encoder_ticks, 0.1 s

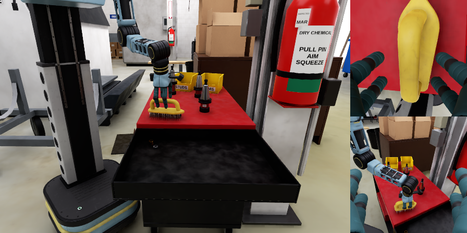R joints 38 31 -22 92 121 -90 23, 446 -71 1200, -28 94 -18, 95 30 7, 112, tips 19 -66 131, 19 66 131, -19 66 131, -19 -66 131. L joints -2 4 -12 89 -8 -99 135, 348 245 760, -17 24 -95, 53 -79 -30, 63, tips 19 41 131, 19 -38 132, -19 -37 132, -19 39 131. Torso joints 806. Camera 1034 -347 1022, -68 65 -35, 69 72 0
2481,2397,1802,3100,3420,1026,2315,112,19,-66,131,19,66,131,-19,66,131,-19,-66,131,2024,2095,1915,3060,1954,927,3585,63,19,41,131,19,-38,132,-19,-37,132,-19,39,131,806

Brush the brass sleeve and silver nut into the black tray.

2481,2397,1802,3100,3420,1026,2315,112,19,-66,131,19,66,131,-19,66,131,-19,-66,131,2028,2094,1909,3119,1953,864,3582,91,19,54,130,19,-54,131,-19,-53,131,-19,54,131,806
